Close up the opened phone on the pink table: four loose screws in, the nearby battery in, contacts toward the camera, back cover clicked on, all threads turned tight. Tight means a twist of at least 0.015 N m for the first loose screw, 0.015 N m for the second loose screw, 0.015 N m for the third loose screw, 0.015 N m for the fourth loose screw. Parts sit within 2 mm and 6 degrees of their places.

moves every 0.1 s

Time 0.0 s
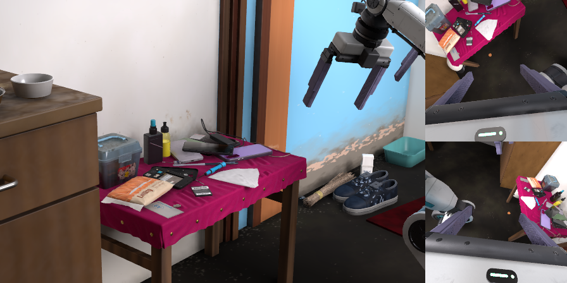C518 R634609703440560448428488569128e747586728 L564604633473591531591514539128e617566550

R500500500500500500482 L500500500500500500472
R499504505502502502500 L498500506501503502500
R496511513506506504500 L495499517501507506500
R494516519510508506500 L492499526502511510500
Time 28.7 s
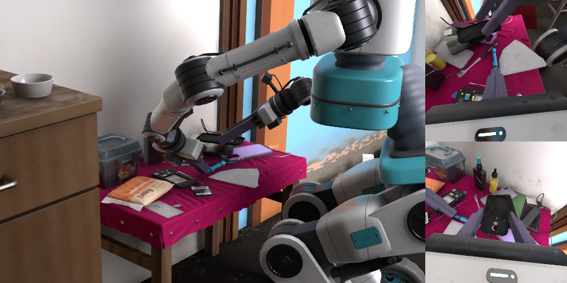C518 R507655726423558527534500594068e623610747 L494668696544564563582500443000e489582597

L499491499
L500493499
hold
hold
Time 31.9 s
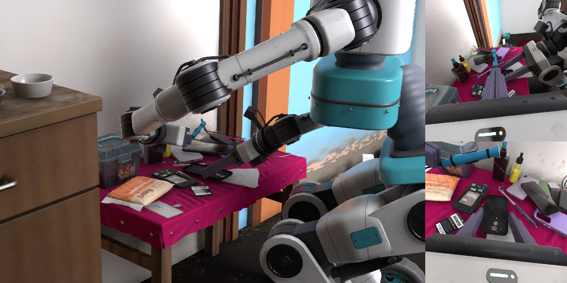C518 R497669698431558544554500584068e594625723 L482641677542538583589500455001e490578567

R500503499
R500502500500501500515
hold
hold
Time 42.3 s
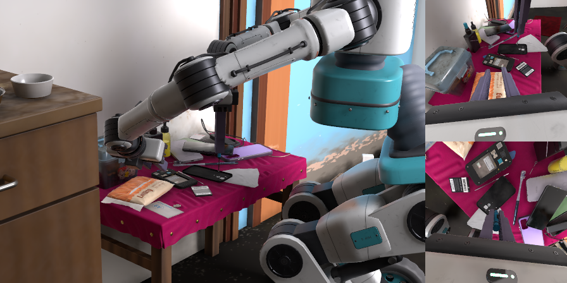C518 R503656701500600500494500600013e550582759 L464655667526557578595500468030e489576568

R489489498500503500500
R480491498500506500500
R472495498500509500500
R467498497500510500500
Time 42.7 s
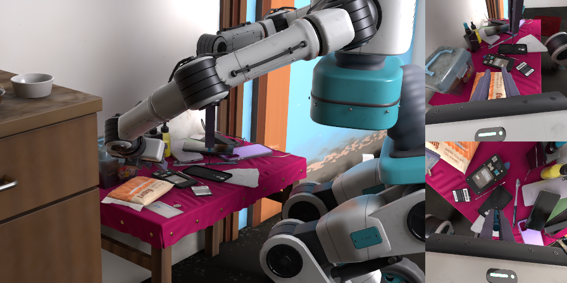C518 R495653700501600500503500600013e546581755 L464655667526557578595500468030e489576568

R464498496500510501500
R464498496500510501500
R464499496500511501500
R464499497500511501500
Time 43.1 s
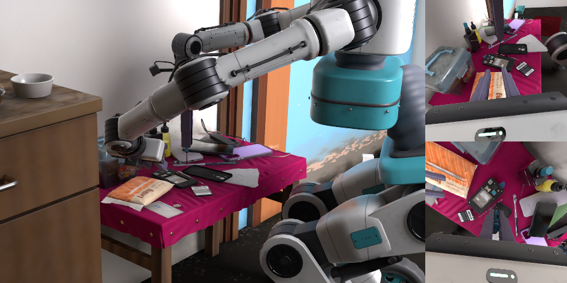C518 R479652698501600500519500598013e537580745 L464655667526557578595500468030e489576568

R464499497500510501500
R467500497500509501500
R470502497501508502500
R475504498501506502500
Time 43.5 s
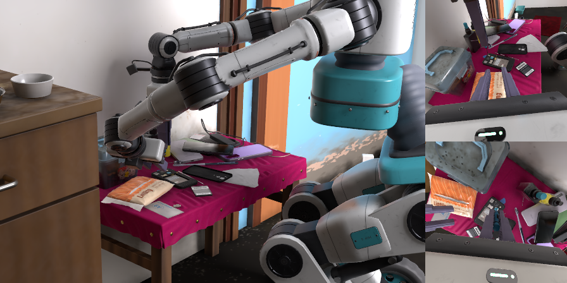C518 R465652697501600500533500594013e530578734 L464655667526557578595500468030e489576568

R482505498500503501500
R489505499
R493504500
hold
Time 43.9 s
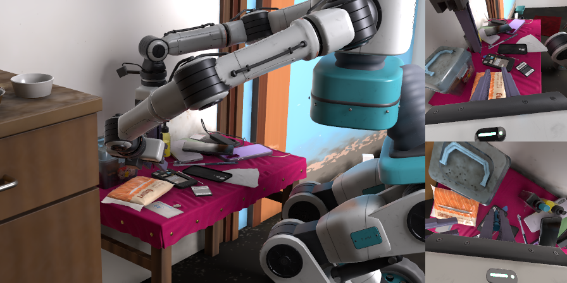C518 R459654697500600500535500594013e527577727 L464655667526557578595500468030e489576568

hold
hold
hold
R501502497
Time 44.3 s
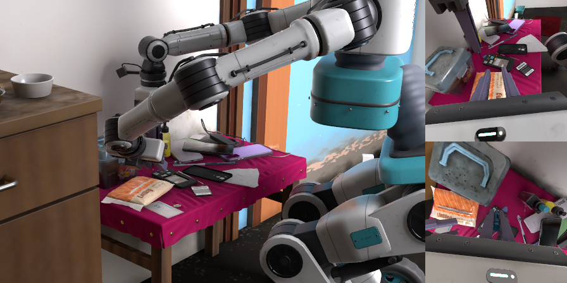C518 R459654697500600500535500594013e527577727 L464655667526557578595500468030e489576568

R501504495
R501504496
R500502498
hold
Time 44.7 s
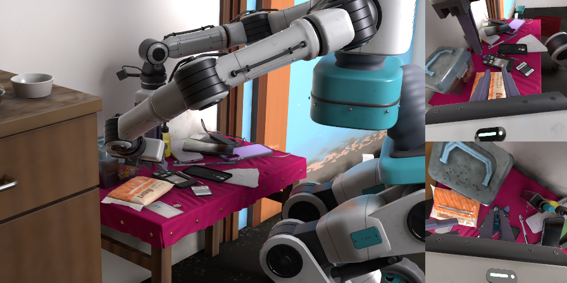C518 R459656695500600500535500594013e527578726 L464655667526557578595500468030e489576568

hold
hold
R500500501
R499500501500500499500
hold
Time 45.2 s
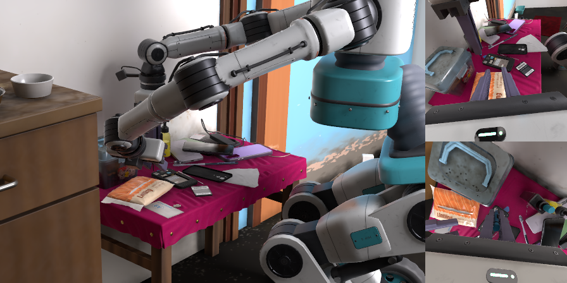C518 R459656695501600500535500594013e527578726 L464655667526557578595500468030e489576568

R500500500
R500502501
R500503500
R500502500
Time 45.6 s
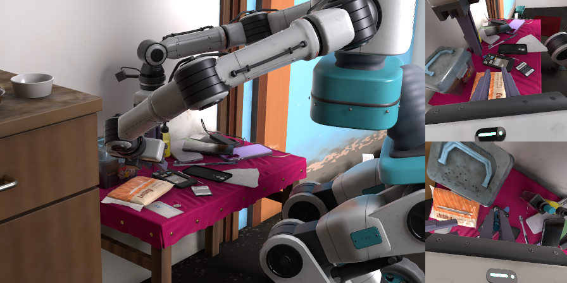C518 R459657695501600500535500594013e527578725 L464655667526557578595500468030e489576568

R500501500
hold
hold
hold
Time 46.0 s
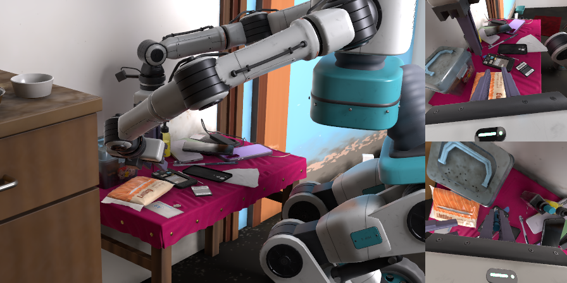C518 R459657695501600500535500594013e527578725 L464655667526557578595500468030e489576568

hold
R501499500501500501500
R502498499501500502500
R501498499
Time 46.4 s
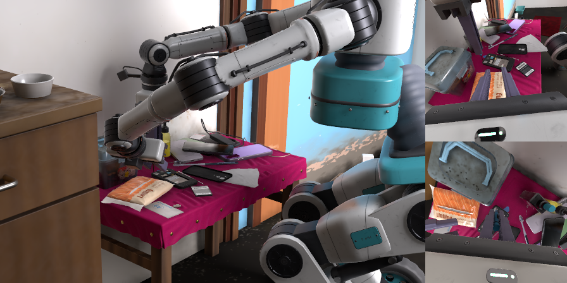C518 R459656695499600501535500594013e527578727 L464655667526557578595500468030e489576568

R500499500
R500501500
R500503500
hold
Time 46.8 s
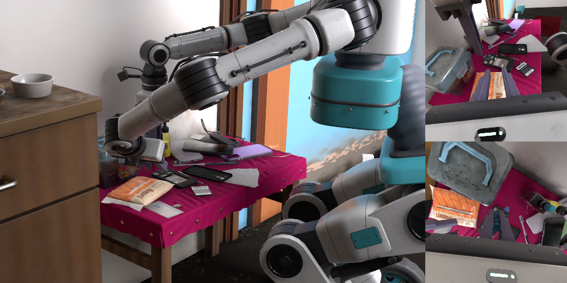C518 R459657695499600500535500594013e527579727 L464655667526557578595500468030e489576568

hold
hold
hold
hold
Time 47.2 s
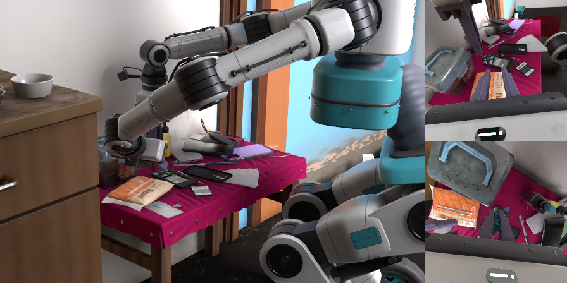C518 R459657695499600501535500594013e527579727 L464655667526557578595500468030e489576568

R499499500
R499498500499500499500
R499498500
hold
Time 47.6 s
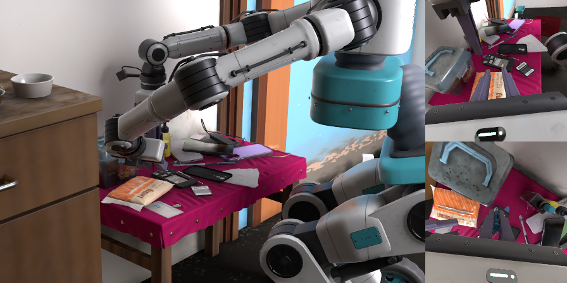C518 R459656695500600500535500594013e527578726 L464655667526557578595500468030e489576568

R500501501
R500503501
hold
hold
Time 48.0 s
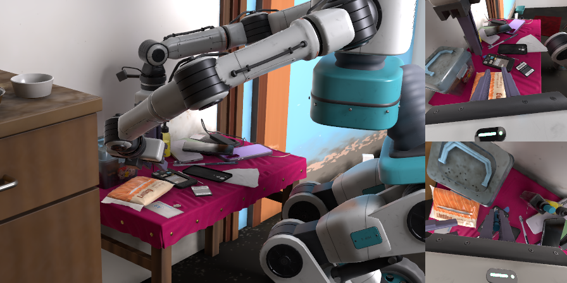C518 R459657695500600500535500594013e527578726 L464655667526557578595500468030e489576568

hold
hold
hold
R500499499
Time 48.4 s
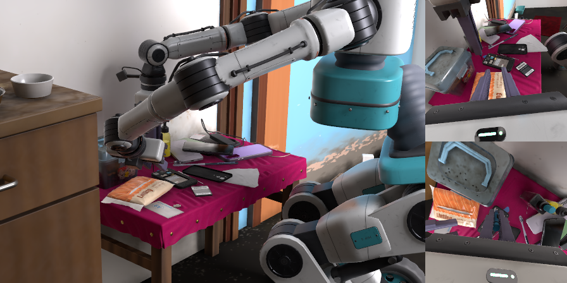C518 R459657695500600500535500594013e527578726 L464655667526557578595500468030e489576568

R500498499501500500500
R500498499
hold
R500501500
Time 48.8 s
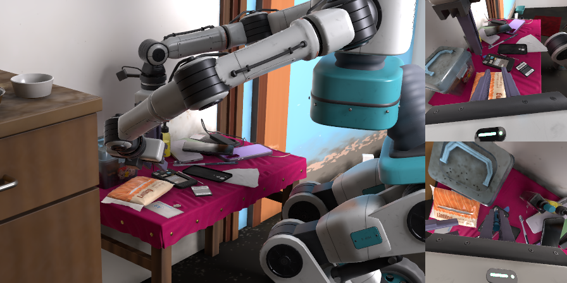C518 R459656695500600501535500594013e527578726 L464655667526557578595500468030e489576568

R500503500
hold
hold
hold
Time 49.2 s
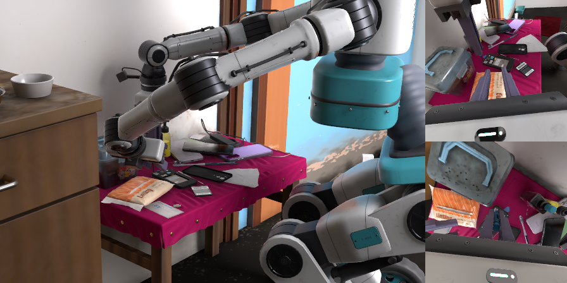C518 R459657695500600501535500594013e527578726 L464655667526557578595500468030e489576568

R500502501499501501500
R501503501498504503500
R501503501498524502500
R501504501498546500500
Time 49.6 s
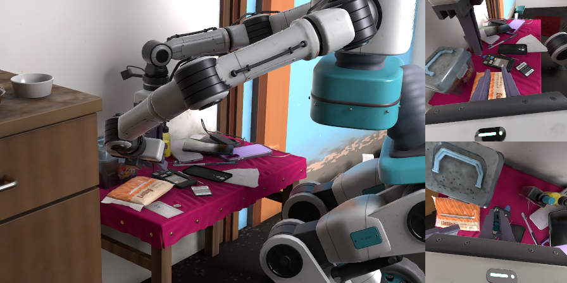C518 R459657695497600499558503582013e529580728 L464655667526557578595500468030e489576568

R501504501498555499500e502504500
R501504500498557499500
R501504500498558499500
R501504500498558499500
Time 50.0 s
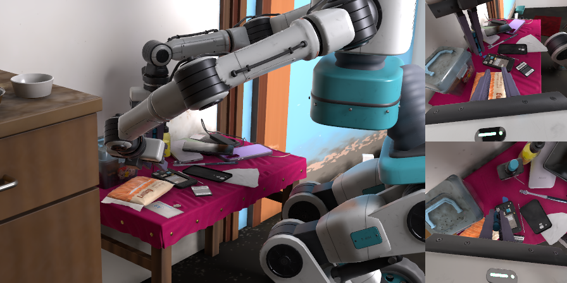C518 R459657696496600499599504509013e529582728 L464655667526557578595500468030e489576568

R501504500498557499500
R501504500498557499500
R501504500498558499500
R501504500498558499500e502505497
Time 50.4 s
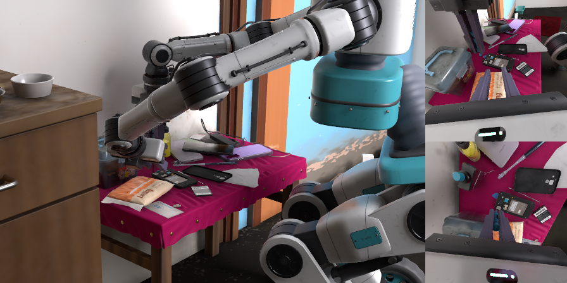C518 R459657696497600499572501430013e530585727 L464655667526557578595500468030e490576568

R500504500498557499500
R500504500498557499500
R501504500498558499500
R501504500499558499500
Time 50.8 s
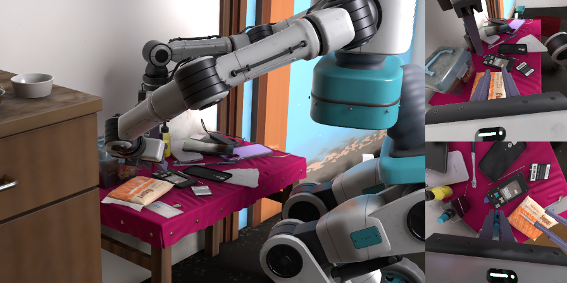C518 R459657696497600498494498400013e531587725 L464655667526557578595500468030e490576568

R501504500499557499500
R501504500498557499500
R501504501498558499500e503507497
R501504500498558499500e502506497
